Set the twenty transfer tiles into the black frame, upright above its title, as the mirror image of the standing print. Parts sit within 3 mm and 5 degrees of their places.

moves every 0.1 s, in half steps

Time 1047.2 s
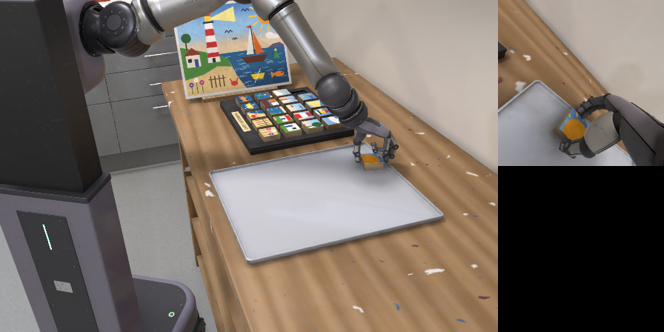C530 R563642502500600500600500508050t513508604i520571605m505571605r491534555e495546525

hold
hold
Rt500506500i500494500m500495500
R496500501
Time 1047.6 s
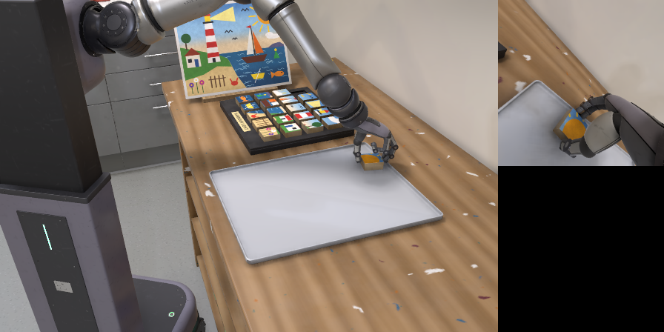C530 R563642502500600500600500508045t513510604i520568605m505568605r491534555e495546525

Ri500495500m500495500
Rt500503500m500498499
R498496501t501519497i499491499m500491498r500500499
R498488501t503535489i498483497m500484495r500500497
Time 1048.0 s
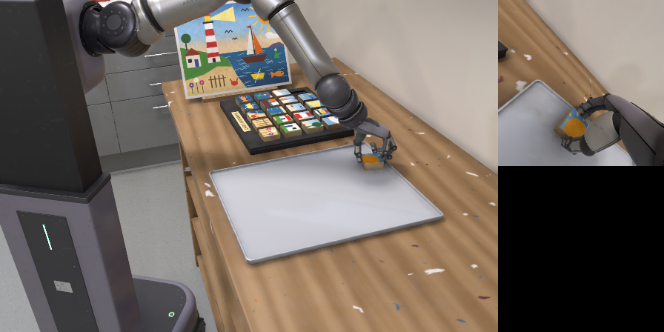C530 R563642502500600500600500508040t513513605i520566605m505566605r491534555e495546525

R498472501t504539485i498480495m500481493
R498456504t503533488i498483496m500484494
R493444519t502529491i499484497m499484496r500500498
R486438540498498501500t502523494i499487498m499487497r500500498
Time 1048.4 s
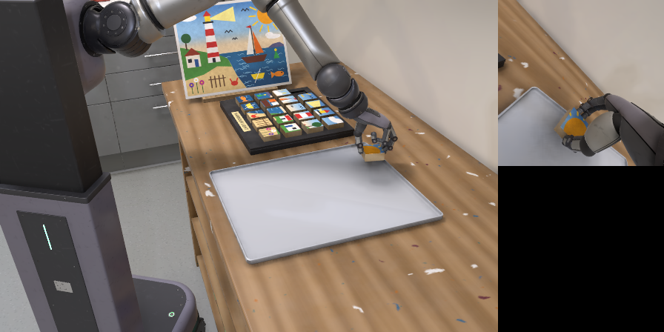C530 R563637502500600500600500508038t513515604i520565605m505565605r491534552e494542527

R473444580497496502500t501517497i500490499m500491498r500500498e468440547
R463456615495494503500t501512498i500493499m500493498r500500498
R453470648495492503500t500509499i500494500m500494499r500501498
R448484662496490505500t500507499i499496499m500496499r500501498
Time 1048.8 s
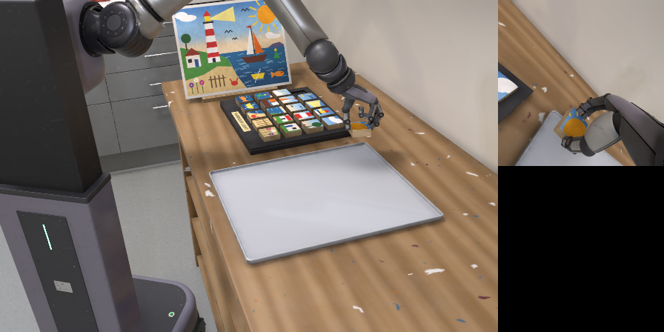C530 R557629521499600498599501511040t513513605i520565605m505565605r491534549e488533536

R444492670496488505500t500507499
R442498671496488505500t501511498i499495499m500495499r500501499
R442500671493490504500t501516497i499493499m500493498
R442500671493490504500t502522496i499490499m500490498
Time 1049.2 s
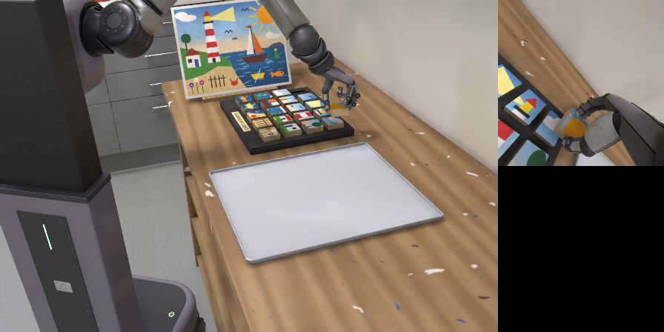C530 R549628549497600494599504517039t513513604i520565605m505565605r491535548e480527549

R442500671495490503500t502523495i499489498m499489497r500501499
R443498673496490505500t502522495
R443500673496490505500t501520496m499490498
R445500672495490503500t501519496i500490499m500491498
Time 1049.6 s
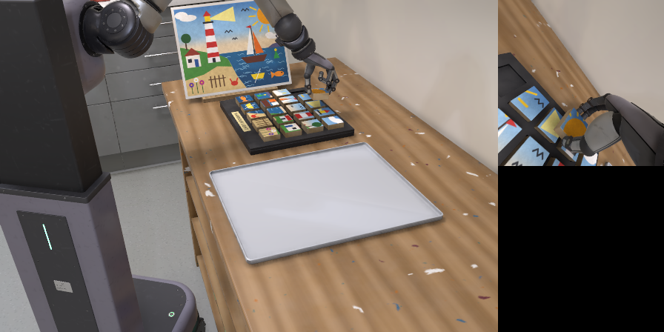C530 R540629577495599491597507522039t513514604i520565605m505565605r491536547e476526555

R446504666495490503500t501518497i500491499e501522528
R448508655495490503500t501516497i500492499m500492498
R458512625498492504500t501515498i499493499m500493499
R468516587499494503500t501513498m500494499
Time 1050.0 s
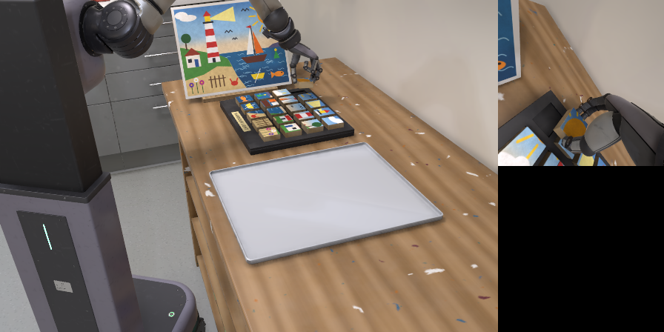C530 R532630600493599488596510526039t513513605i520565605m505565605r491536547e475530561

R481512548t501512498i499494499
R491506523500498500500
hold
Rt501514498i500493499
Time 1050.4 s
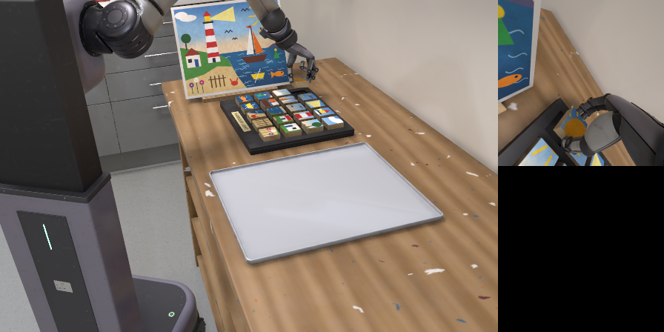C530 R531632605493599488596510527039t513513604i520565605m505565605r491536547e475533564

Rt501516497m500493498
Ri499492499m500492498
Ri499492499
hold
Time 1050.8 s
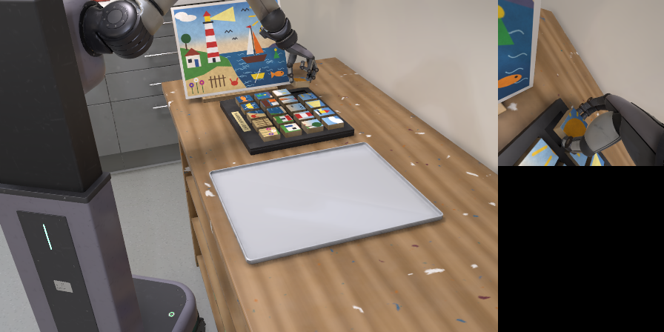C530 R531632605493599488596510528039t513513604i520565605m505565605r491536547e475533564

R498498497
hold
hold
hold
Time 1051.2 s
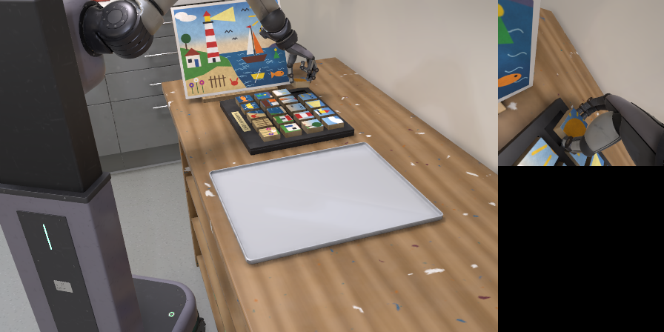C530 R531632604493599488596510528039t513513604i520565605m505565605r491536547e475533564

R496512498
R496528498501500497500
R498536497
R497532499
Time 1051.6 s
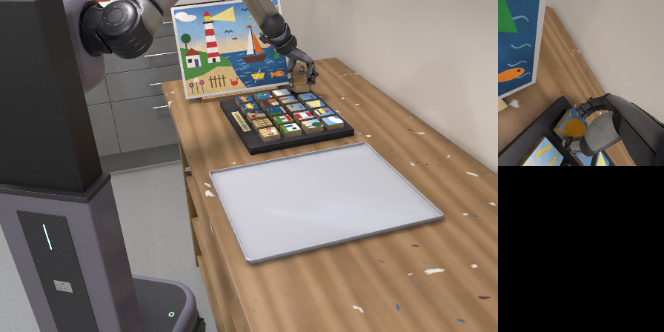C530 R531636604494599488596509528039t513513604i520565605m505565605r491536547e474535566

R498520501t501515497i500493499m499493498
R499510503
R501504504502500499500
R502502506507500496500
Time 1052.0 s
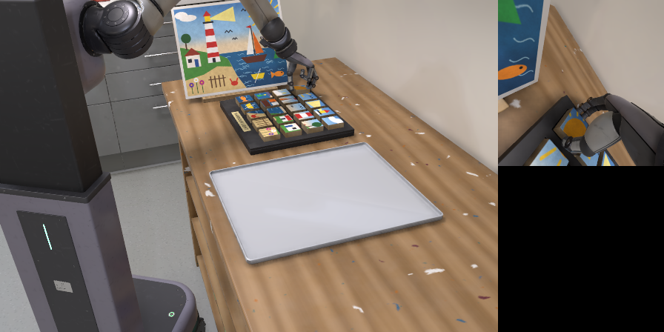C530 R531638605495599488596508528039t513513604i520565605m505565605r491536547e474537568

R499508498513500491500t502516497i499492499m500492498
R496510491521500489500
R496506493520498490500t502519497
hold
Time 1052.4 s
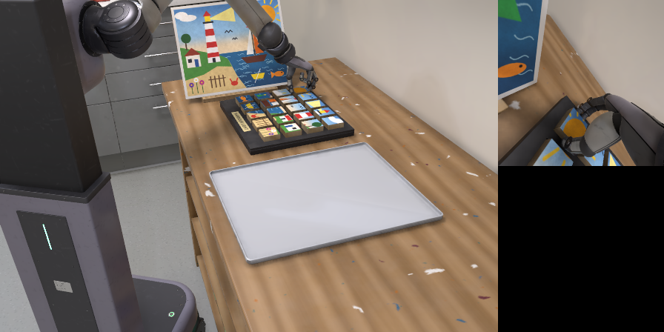C530 R531640604500600498596500529039t513513604i520564605m505564605r491536547e464540579

hold
Rt501517497
hold
Rt501516497i499493499m500494499
